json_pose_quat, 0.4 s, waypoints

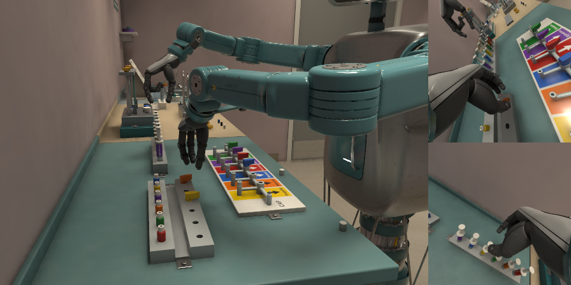R 632 -195 194, -2 24 -97, 100 10 0, 21, tips 15 22 124, 15 72 125, 6 44 74. L 543 52 77, 0 0 -100, -44 90 0, 28, tips 15 -25 125, 24 -68 126, 7 -68 125. Base. Camera 573 833 335, -10 -96 -26, -99 10 0
{"right": {"position": [0.632, -0.195, 0.194], "rotation": [0.090, -0.667, -0.735, -0.082], "gripper": 0.021, "thumb": [0.015, 0.022, 0.124], "index": [0.015, 0.072, 0.125], "middle": [0.006, 0.044, 0.074]}, "left": {"position": [0.543, 0.052, 0.077], "rotation": [0.003, 0.227, -0.974, 0.002], "gripper": 0.028, "thumb": [0.015, -0.025, 0.125], "index": [0.024, -0.068, 0.126], "middle": [0.007, -0.068, 0.125]}, "base": [0.000, 0.000, 0.000]}

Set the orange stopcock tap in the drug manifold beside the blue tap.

{"right": {"thumb": [0.015, 0.022, 0.125], "middle": [0.006, 0.044, 0.075]}, "left": {"position": [0.566, 0.058, 0.044], "rotation": [-0.002, 0.267, -0.964, 0.001]}}
